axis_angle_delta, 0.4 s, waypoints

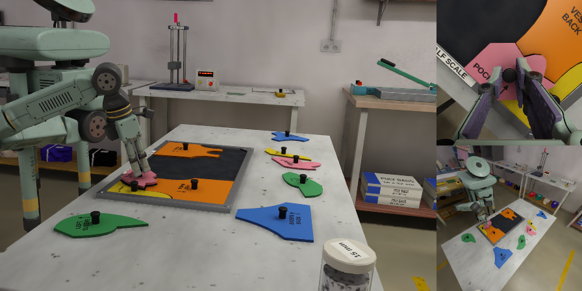R 515 -184 51, 19 24 -95, 77 -63 0, 18. Base. Camera 999 -1068 387, -28 92 -26, 95 30 4

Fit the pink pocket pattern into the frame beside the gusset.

position: 0.0 0.1 -0.7; rotation: -0.72 0.66 -0.20 0.3; gripper: 1.5
base: 0.0 0.0 0.0
